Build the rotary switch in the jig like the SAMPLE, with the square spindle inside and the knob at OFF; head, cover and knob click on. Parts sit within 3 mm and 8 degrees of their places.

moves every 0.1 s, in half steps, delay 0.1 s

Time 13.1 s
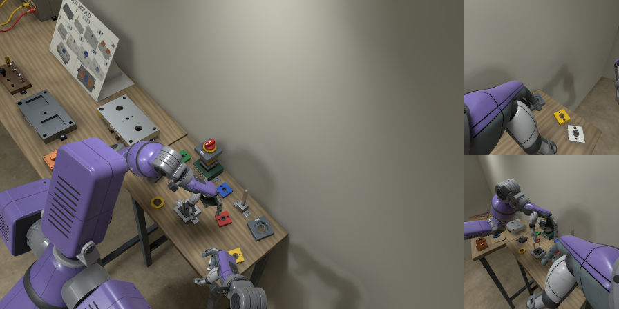C553 R502775357436576515523500597041t515508624i516586625m506543574r490540566e510791276 L504782402507591459403498478042t515492625i515414626m506457574r490460566e426783450

L525548452520530499500
L526552450520532499500
L526554450520530497500
L523558448517530495500
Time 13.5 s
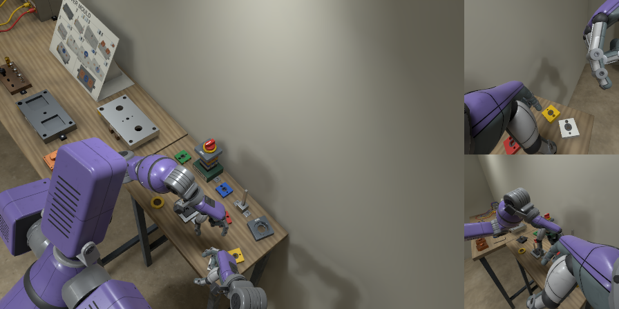C553 R502775357436576515523500597041t515508624i516586625m506543574r490540566e510791276 L509793392498596473400499501042t515492625i515414626m506457574r490460566e433785445

L523560448517528495500
L518554460512518497500
L513544470506510498500
L507526486
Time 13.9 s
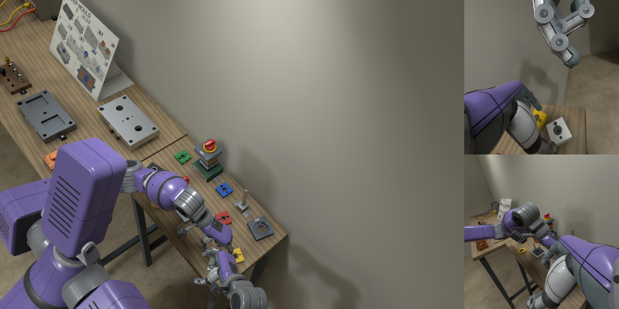C553 R502775357436576515523500597041t515508624i516586625m506543574r490540566e510791276 L514806382497599485402500520042t515492625i515414626m506457574r490460566e438788438

hold
hold
hold
L498518499
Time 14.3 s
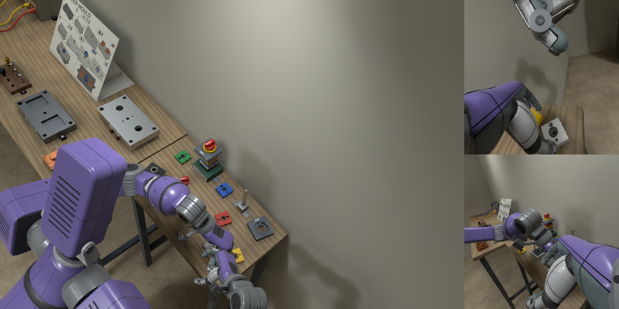C553 R502775357436575515523500597041t515508624i516586625m506543574r490540566e510791276 L515809380497599486402500522042t515492625i515414626m506457574r490460566e439790437

L497536497502500499500e490514503
L497546497
L498544499
L498536499
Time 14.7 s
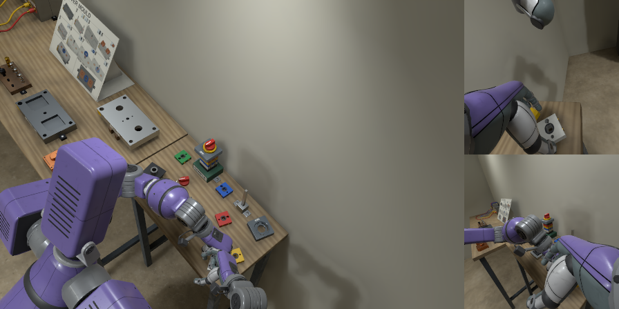C553 R502775357436575515523500597041t515508624i516586625m506543574r490540566e510791276 L514816380497599487402500522042t515492625i515414626m506457574r490460566e437792437

L499526496499500498500
L499516498
L500504500
hold
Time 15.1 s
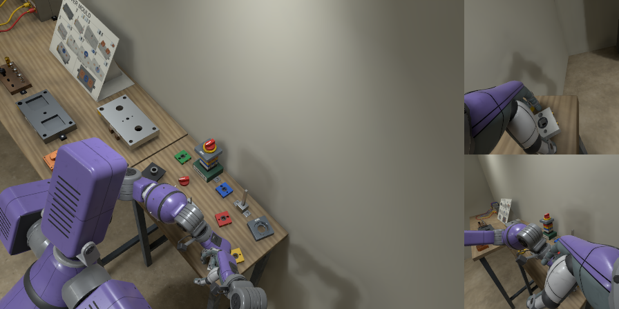C553 R502775357436575515523500597041t515508624i516586625m506543574r490540566e510791276 L514822379498599487402500522042t515492625i515414626m506457574r490460566e435796436

Lt500497500i500502500
Lt500492500i500508500
Lt500488500i500511500
Lt500489500i500512500
Lt500492500i500505500
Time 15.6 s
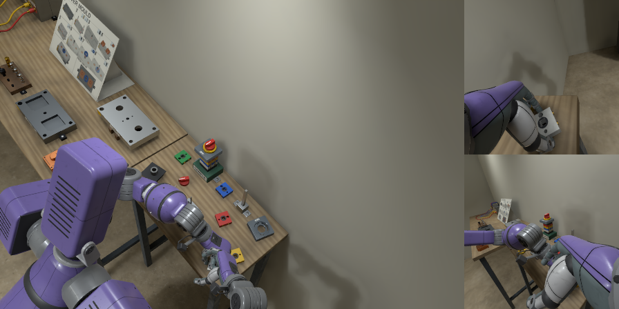C553 R502775357436575515523500597041t515508624i516586625m506543574r490540566e510791276 L514822379498599487402501522029t515483625i515422626m506457574r490460566e435796437

Lt500501499
Lt500496499i501507499m500500498r500500498
Lt501492498i502512498m500500497r500500497
L500498500t501489499i501511498m500500497r500500497
L500488500t501487498i501512498m500500497r500500497
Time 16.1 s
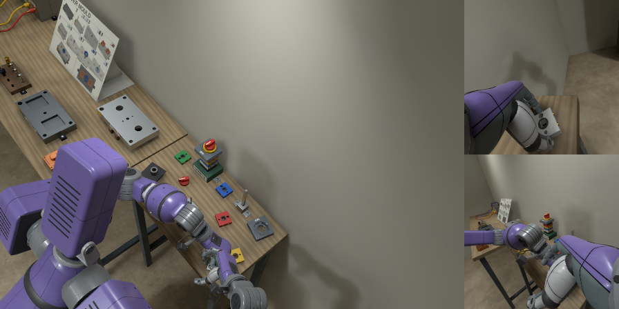C553 R502775357436575515523500597041t515508624i516586625m506543574r490540566e510791276 L514822379498599487402501522028t515483624i516425625m506457572r490460564e435796437

L500474500m500500497r500500497
L500466500m500500497r500500497
L500464500m500500497r500500497
L500476500
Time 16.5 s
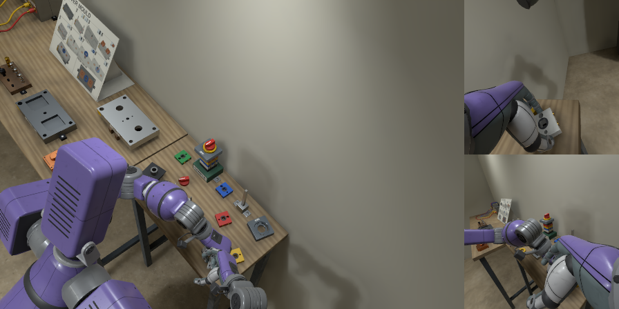C553 R502775357436575515523500597041t515508624i516586625m506543574r490540566e510791276 L514816379498599487402501522027t515483624i515425625m506456569r490460560e437794437

Lm500500497r500499497
L500500500
Lm500500497
L500496500m500499498r500499499
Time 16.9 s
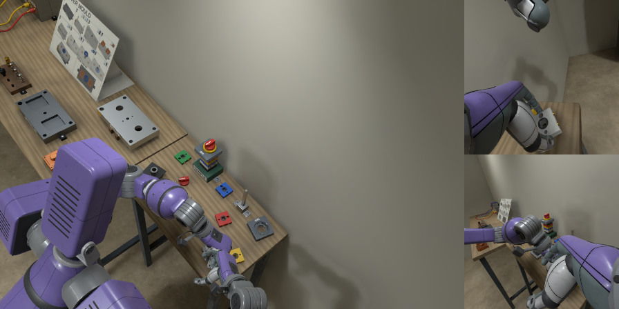C553 R502775357436575515523500597041t515508624i516586625m506543574r490540566e510791276 L514814379498599487402501522027t515483624i515425625m506456565r490459557e437792437

L498476507500506500500
L493456514500512500500
L488452524500522500500
L485460529500532500500
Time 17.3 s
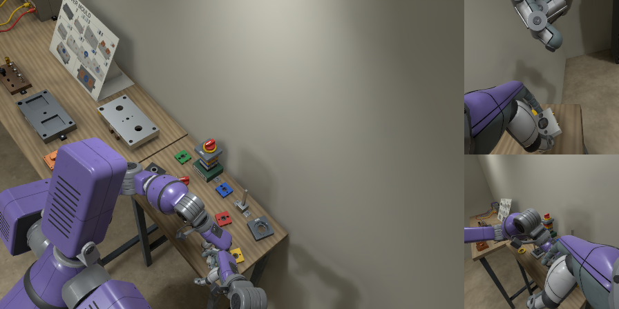C553 R502775357436575515523500597041t515508624i516586625m506543574r490540566e510791276 L513808381497599487404501528028t515483624i515425625m506456564r490458556e438790438

L483470531500536500500
L485478531498538501500
L485482529499538502500
L487482528500538500500
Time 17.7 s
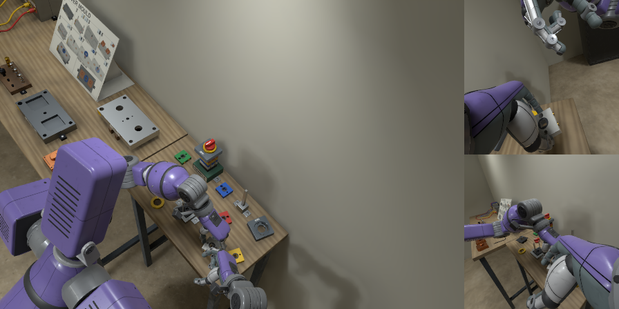C553 R502775357436575515523500597041t515508624i516586625m506543574r490540566e510791276 L509802388493599488415501552028t515483624i515425625m506455564r490458556e435786442

L487486528500538500500
L487488528500538500500
L484490527500538500500
L486490526500536500500
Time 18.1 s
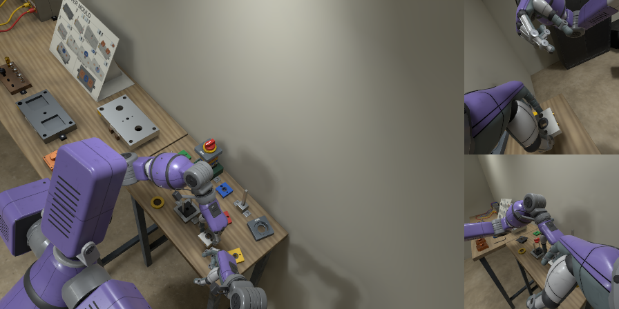C553 R502775357436575515523500597041t515508624i516586625m506543574r490540566e510791276 L506799394490599490433501574028t515483624i515425625m506455564r490458556e435784443

L486490526501538502500
L486492526500538500500
L486494526500538500500e507474502
L486494526502538499500e506460507
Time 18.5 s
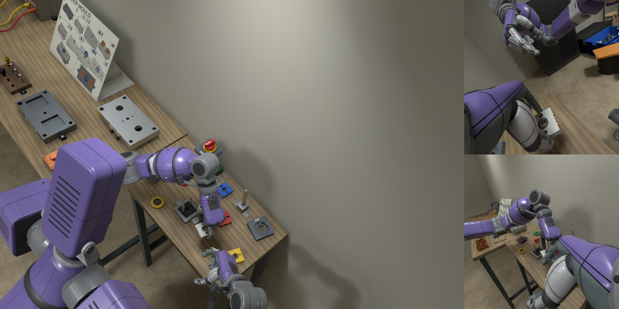C553 R502775357436575515523500597041t515508624i516586625m506543574r490540566e510791276 L503797400488599492456502590028t515483624i515425625m506455564r490458556e437781443

L487492528502538499500e503460505
L486494526500536500500e507464502
L486496526501538502500e506458500
L484496527501538502500e506454500
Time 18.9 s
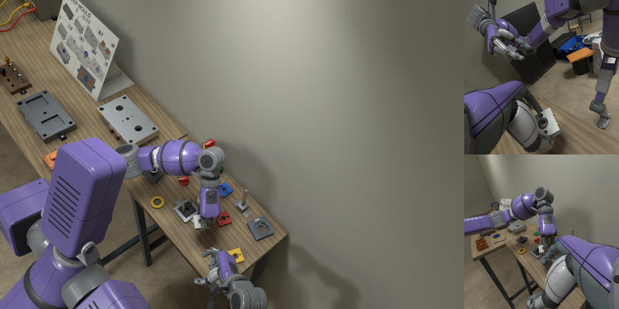C553 R502775357436575515523500597041t515508624i516586625m506543574r490540566e510791276 L500796406487599497483501599028t515483624i515425625m506455564r490458556e438773444

L486496526500538500500e508456498
L486496526500538500500e507462494
L486496526500538500500e508462492
L484498527500538500500e508460492
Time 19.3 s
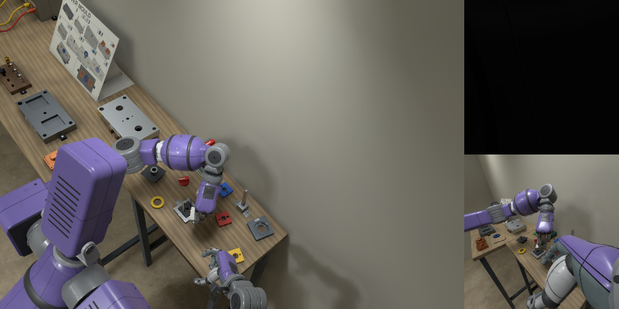C553 R502775357436575515523500597041t515508624i516586625m506543574r490540566e510791276 L497795411486599500512501599028t515483624i515425625m506455564r490458556e439764443

L484498527500536500500e508462492
L486498526500536500500e510470489
L486500526500538500500e513478486
L484500527502538499500e510478489
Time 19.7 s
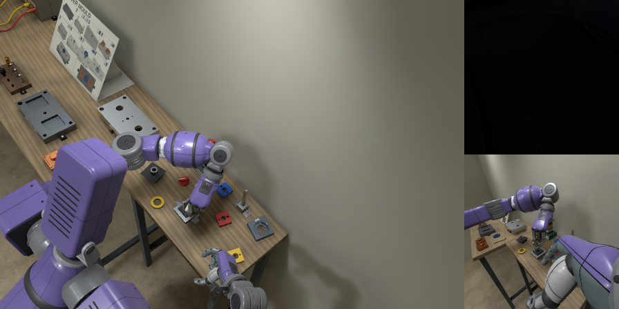C553 R502775357436575515523500597041t515508624i516586625m506543574r490540566e510791276 L493795417487599504538502592028t515483624i515425625m506455564r490458556e441757442

L484500527502538499500e508474490
L483504529501538502500e505466488
Re498500499 L485504529501536502500e503458489
L484506527500532500500e502464491
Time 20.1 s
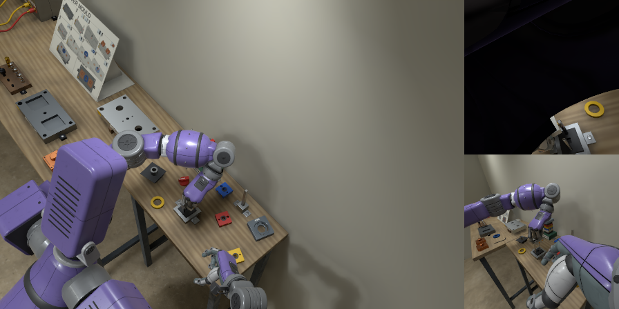C553 R502775357436575515523500597041t515508624i516586625m506543574r490540566e510791276 L490795424488599508563502578028t515483624i515425625m506455564r490458556e442751439

L487516522500524500500e499486498
L490520517500516500500e495500503
L494514510
L499504504
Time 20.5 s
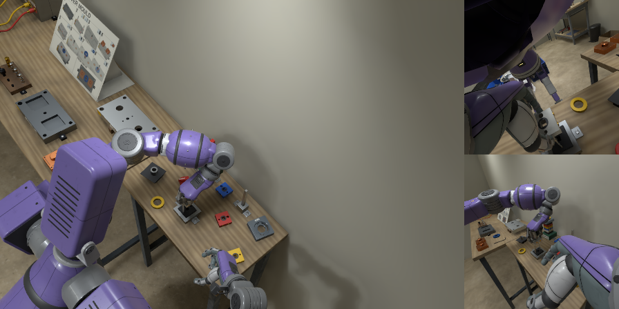C553 R502775357436575515523500597041t515508624i516586625m506543574r490540566e510791276 L487798428490599509574502567028t515483624i515425625m506455564r490458556e442747439

L500498500502500499500
hold
L500500500
hold
L500504500
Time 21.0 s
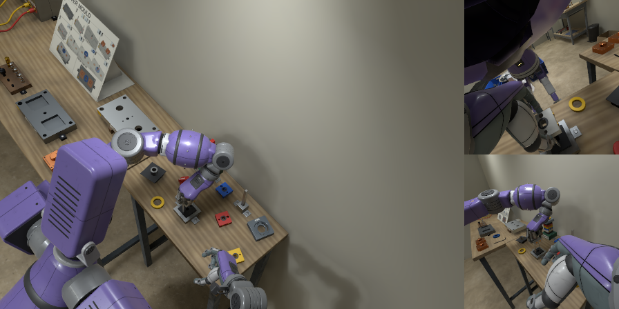C553 R502775357436575515523500597041t515508624i516586625m506543574r490540566e510791276 L487798428490599510574501567028t515483624i515425625m506455564r490458556e442747439

L500508500
L501512502
L501512502498498499500
L500516500
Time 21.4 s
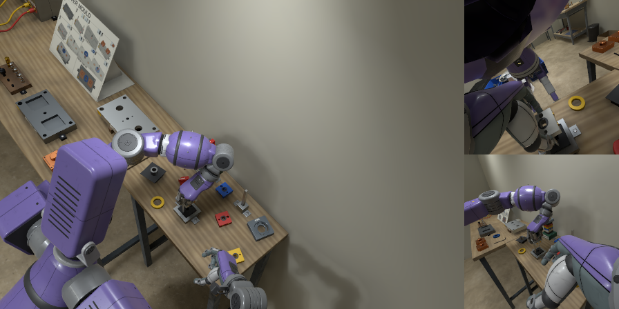C553 R502775357436575515523500597041t515508624i516586625m506543574r490540566e510791276 L487800428490599510574501567028t515483624i515425625m506455564r490458556e442748439

L498524501
L498534501
L500542500
L500548500
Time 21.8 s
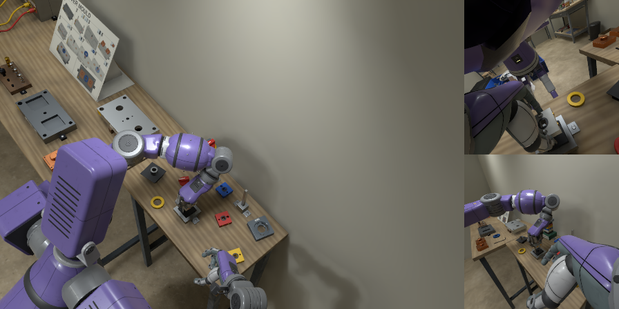C553 R502775357436575515523500597041t515508624i516586625m506543574r490540566e510791276 L487806428490599509574501567028t515483624i515425625m506455564r490458556e442751440

L500546500e504518499
L500536500t502488499m500499499r500499499
L502526499t501491499i500509499
L500516500t500497500i500503500m500501500r499500500
